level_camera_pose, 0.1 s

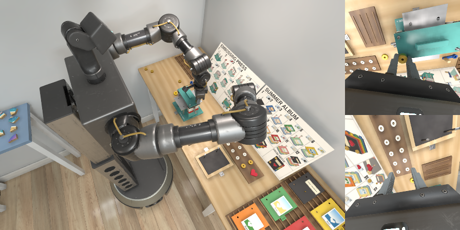R 286 873 482, -1 100 0, -94 0 -34, 46. L 120 874 665, 0 100 0, -6 0 100, 22. Base. Camera 1027, -3 84 54, 100 4 0
R572718371499600500406500466046 L530719416500600500494500600022 B500500500

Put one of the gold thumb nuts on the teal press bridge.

R572718370 L530719416500600500546500589000
